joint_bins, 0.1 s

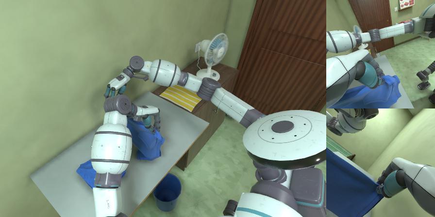R joints 124 26 -67 58 -55 64 121, 957 -11 252, 18 44 -88, 9 88 46, 0, tips 22 45 153, 30 64 155, 6 60 154. L joints 120 35 -58 97 122 -90 -21, 636 23 251, -28 -3 -96, 10 99 -6, 0, tips 20 -45 154, 29 -63 155, 6 -63 154. Torso joints 286. Camera 267 518 970, 40 -61 -69, -84 -54 0

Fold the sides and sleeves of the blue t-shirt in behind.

126 131 129 130 128 128 126 0 128 128 128 128 128 128 128 128 128 127 125 126 129 125 130 130 0 128 128 128 128 128 128 128 128 128 128
